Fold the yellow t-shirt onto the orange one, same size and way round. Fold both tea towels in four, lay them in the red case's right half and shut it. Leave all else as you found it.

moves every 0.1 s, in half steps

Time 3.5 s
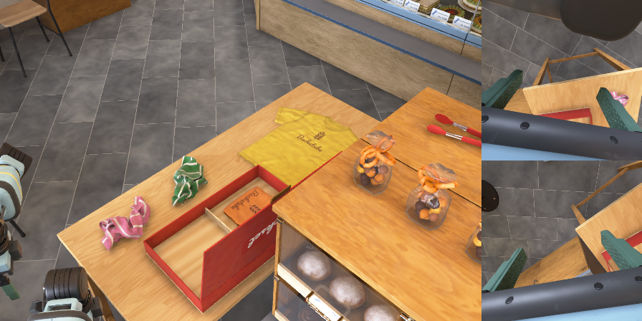C544 R402771378500600501467499594110e404730302 L347764413500600501467500595110e329732485

hold
L501502514500492500500
L500504538500478500500
L501506554500470500500
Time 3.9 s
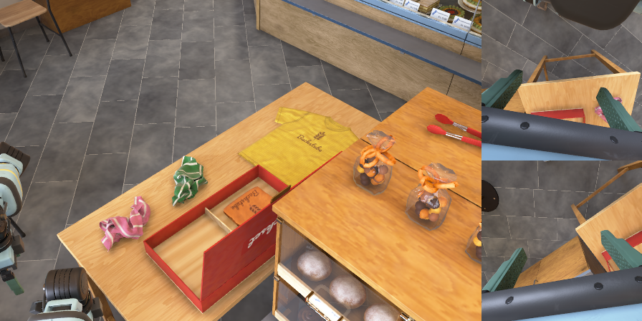C544 R402771378500600501467499594110e404730302 L347765418500600500458500591110e326733488

L501506558500468500500
L501506556500468500500
L501504556500470500500
L501504556500470500500
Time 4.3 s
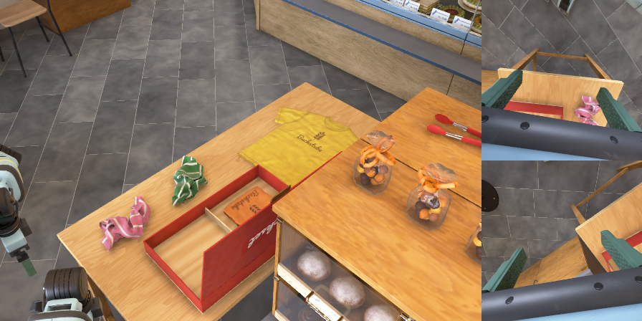C544 R402771378500600501467499594110e404730302 L347765429500600500440500580110e316738495

L501506556500468500500
L501506556502468500500
L503504556502468500500
L503504556500468500500
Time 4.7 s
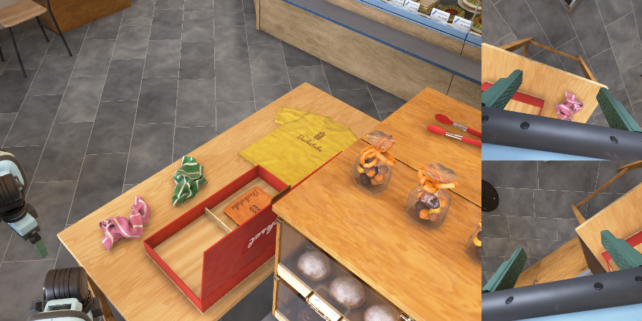C544 R402771378500600501467499594110e404730302 L348767443500600500421500561110e306743499

L501506556500468500500
L501506556500468500500
L501504556500470500500
L501506556502470500500
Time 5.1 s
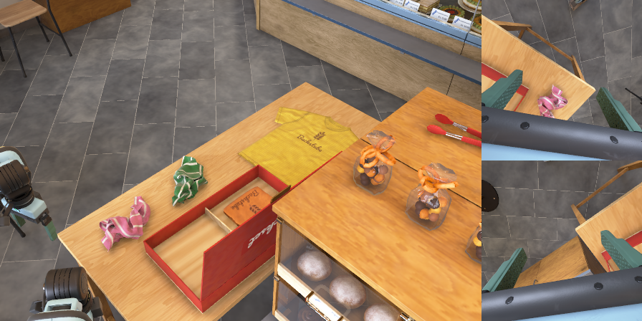C544 R402771378500600501467499594110e404730302 L348768455500600500409500541110e298749502

L503506556502468500500e462510506
L502504542500476500500
L499500518500490500500
hold
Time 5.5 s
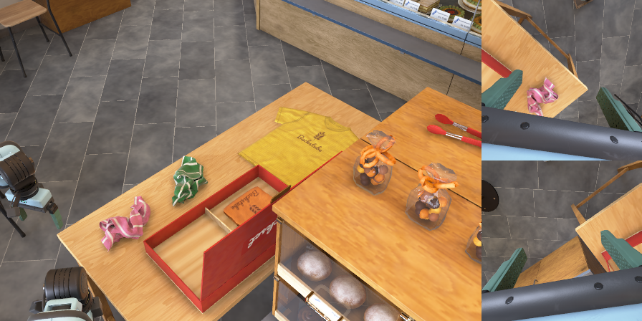C544 R402771378500600501467499594110e404730302 L348768462500600500404500528110e292750503

hold
hold
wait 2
B499502499
B498504498
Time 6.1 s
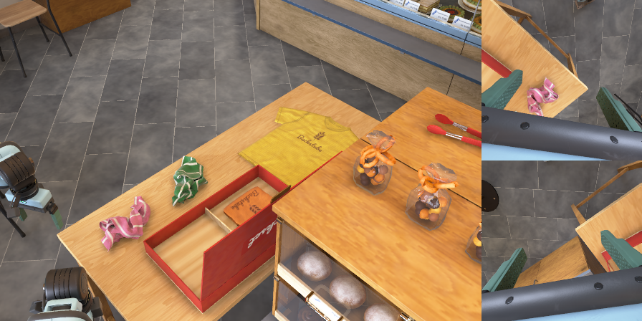C544 R402771378500600501467499594110e404730302 L348768462500600500404500528110e292750503

B497507496
B496509495
B495511494
B495513493
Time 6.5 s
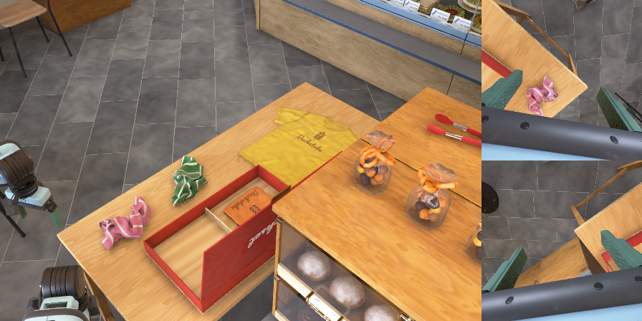C544 R400771380500600501469499595110e400730303 L347769464500600500404500529110e292750506

B494515492
B493517491
B492519490
B491520488
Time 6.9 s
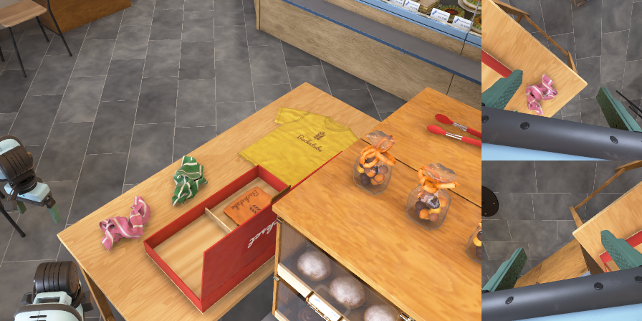C544 R395771383500600501471499596110e394730307 L344768469500600500405500532110e291750512

B490522487
B490524487
B489526486
B488527485
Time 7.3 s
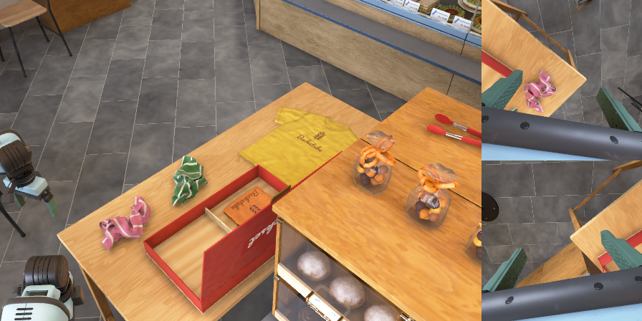C544 R389771387500600501475499597110e384730311 L341768475500600500407500536110e289750520

B488529484
L500500500 B487531483
B486532482
B486533482
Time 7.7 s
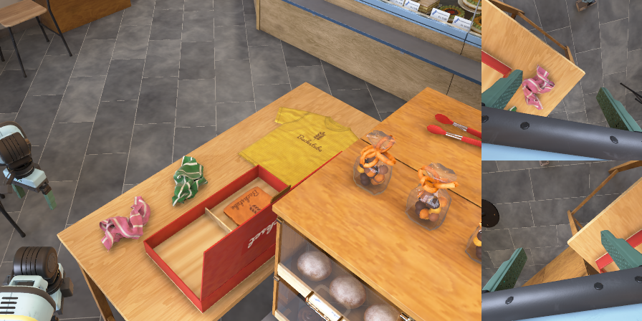C544 R380771393500600501480499598110e372730317 L338769484500600500409500540110e288750531

B486535481
B485536481
B485537480
B484538479
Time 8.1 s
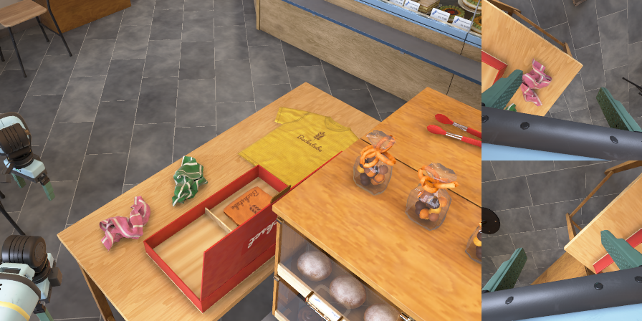C544 R372771401500600501486499599110e359730326 L334769494500600500411500546110e288750544

B484538479
B484539479
B484540478
B483540478
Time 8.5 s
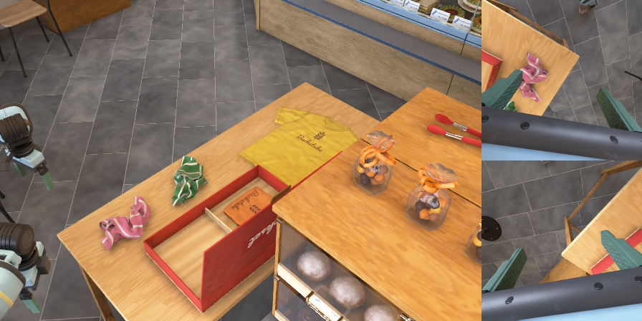C544 R363771409500600501491499600110e345730336 L331768503500600500414500551110e288750558

B483541477
B483541478
B483541477
B483541478
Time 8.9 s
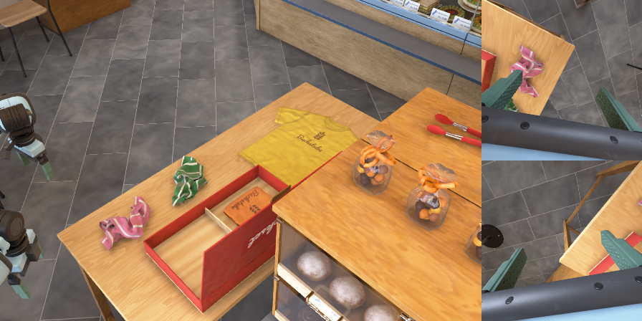C544 R353771420500600501499499600110e330730347 L328769517500600500418500557110e289750573

B483541477
B483540478
B483541478
B483540478
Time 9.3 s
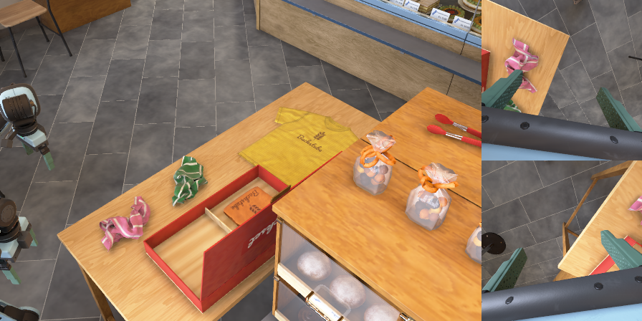C544 R345771431500600501506499600110e317730360 L327768529500600500422500562110e291750588

B484539478
B484539479
B484539479
B484537479
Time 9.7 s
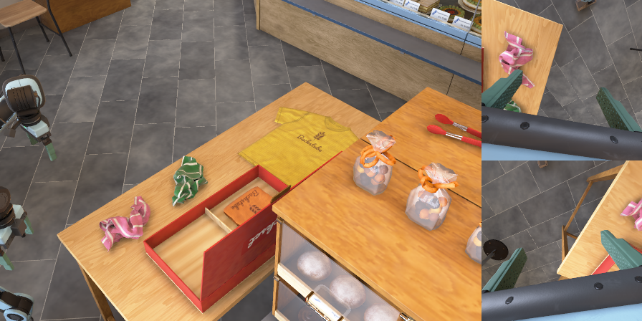C544 R337771441500600501512499599110e305730372 L326769541500600500426500567110e294750602

B485536480
B485535481
B486534482
B486533482
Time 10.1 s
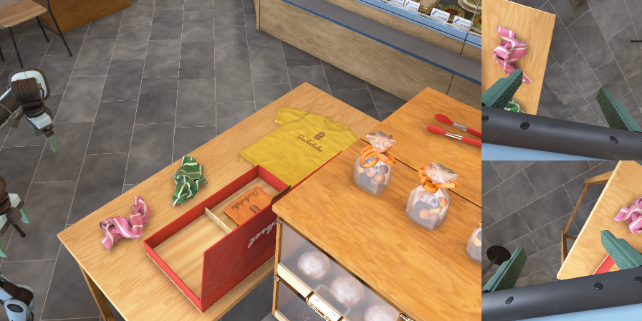C544 R331771451500600501518499598110e295730384 L326769551500600500430500572110e298750614

B487532482
B487530483
B488529484
B489527485
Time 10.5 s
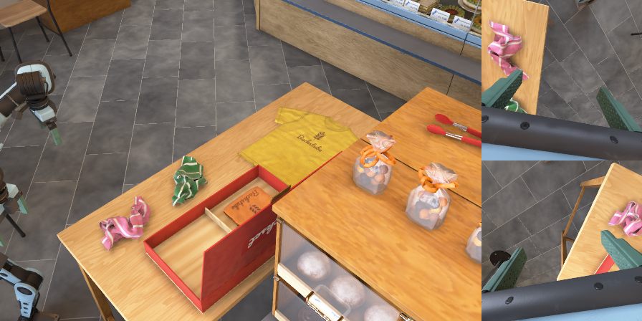C544 R326771460500600501523499597110e287730395 L326769560500600500434500575110e301750624

B489525486
B490524487
B491522488
B491520489
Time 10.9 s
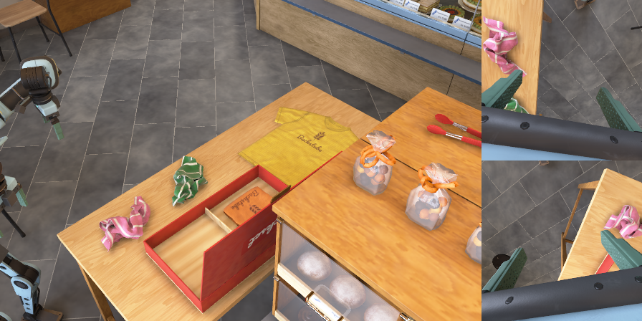C544 R323771467500600501527499596110e281730404 L327768567500600500437500577110e305750633

B492518490
B493516491
B494514492
B495512494
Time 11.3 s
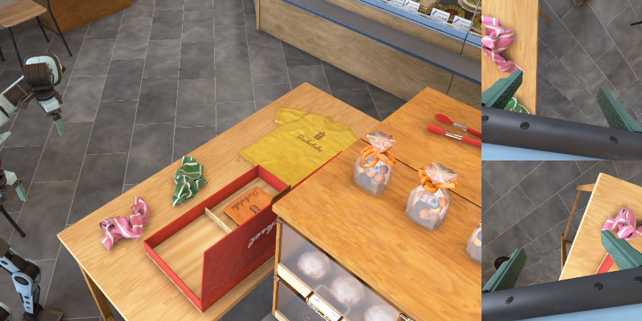C544 R321771473500600501530499595110e277730410 L327769572500600500439500579110e307750638

B496510495
B496508496
B497506497
B498504498
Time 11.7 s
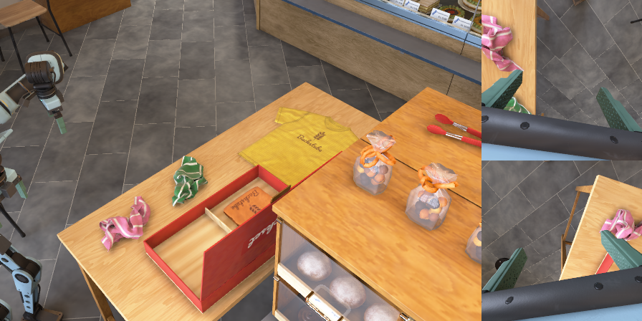C544 R320771475500600501531499595110e275730414 L328769575500600500440500580110e308750641

hold
hold
hold
hold
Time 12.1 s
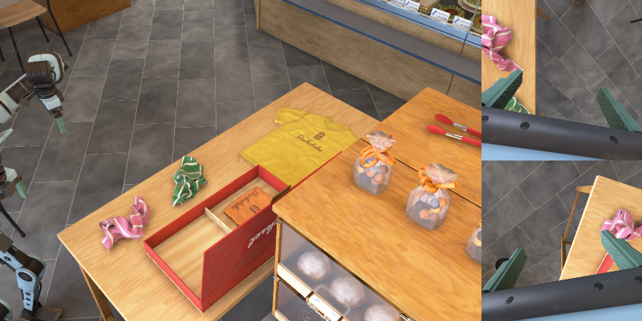C544 R320771476500600501531499595110e275730414 L328769575500600500440500580110e308750641

hold
hold
B500502499
B500505496
B499508493
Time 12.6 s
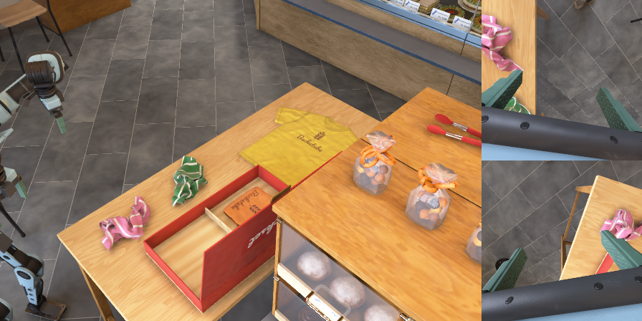C544 R320771476500600501532499595110e275730414 L328768575500600500441500581110e309750642

B499512490
B499516487
B498520484
B498523481
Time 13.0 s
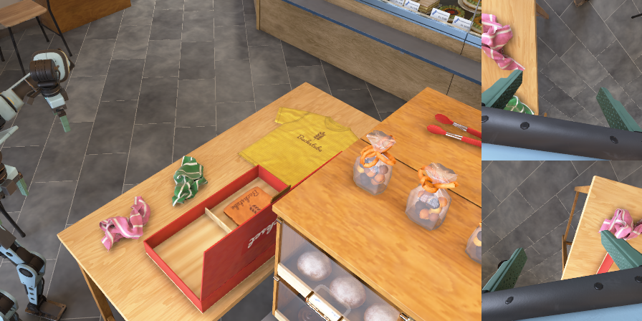C544 R320771478501600501535499594110e272730419 L331768578500600500444500583110e315750645

B498525479
B498528477
B498531475
B498533473
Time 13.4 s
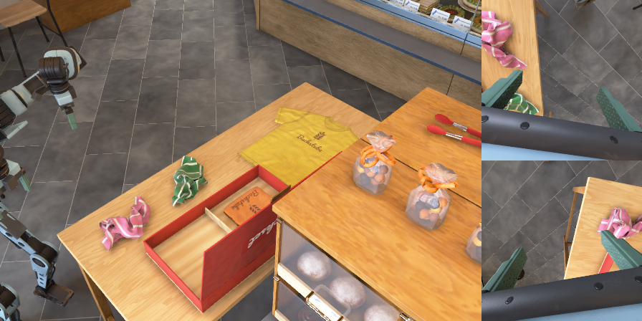C544 R319771483501600501541499591110e268730427 L337768581500600500449500586110e326750650

B497535471
B497536470
B497537469
B498538469
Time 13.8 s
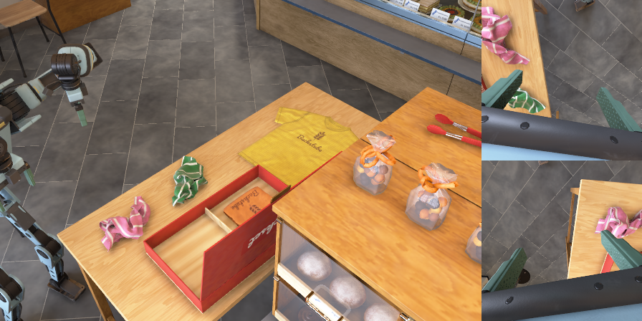C544 R319771491501600501550499587110e263730439 L347768587500600500458500591110e341750655

B498539468
B498539468
B497539468
B497538469
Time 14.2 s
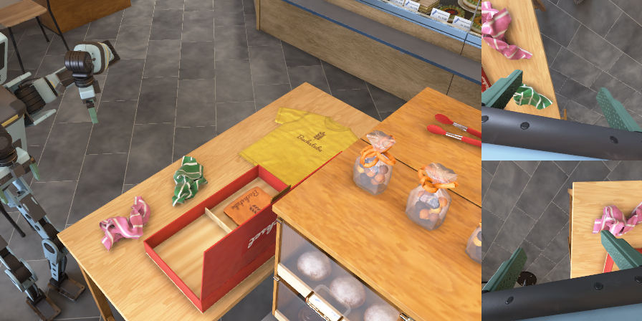C544 R321771498501600500558499582110e260730452 L357769591500600500467500594110e358750659

B497537469
B498536470
B498534472
B498532474
